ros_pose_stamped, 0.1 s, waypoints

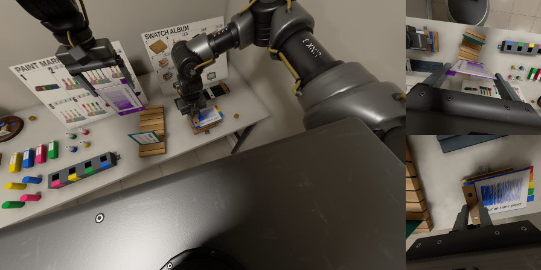R 459 -84 882, 0 0 -100, 11 -99 0, 23. L 485 150 1114, -13 0 -99, 1 100 0, 99. Base. Head -18 65. Camera 108 -19 1428, 41 -13 -90, -30 -95 0
right_pose: {position: {x: 0.4595, y: -0.0841, z: 0.8823}, orientation: {x: -0.998, y: -0.055, z: 0.000, w: 0.001}}
right_gripper: {position: 0.0230}
left_pose: {position: {x: 0.4854, y: 0.1502, z: 1.1139}, orientation: {x: -0.004, y: -0.998, z: -0.002, w: 0.063}}
left_gripper: {position: 0.0990}
base: {forward: 0.0000, left: 0.0000, turn_left: 0.000}
head: {pan: -0.310, tilt: 1.129}

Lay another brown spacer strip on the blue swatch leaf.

right_pose: {position: {x: 0.4605, y: -0.0837, z: 0.8707}, orientation: {x: -0.999, y: -0.052, z: 0.000, w: -0.002}}
right_gripper: {position: 0.0173}
left_pose: {position: {x: 0.4855, y: 0.1501, z: 1.1140}, orientation: {x: -0.004, y: -0.998, z: -0.002, w: 0.063}}
left_gripper: {position: 0.0933}
base: {forward: 0.0004, left: 0.0000, turn_left: 0.000}
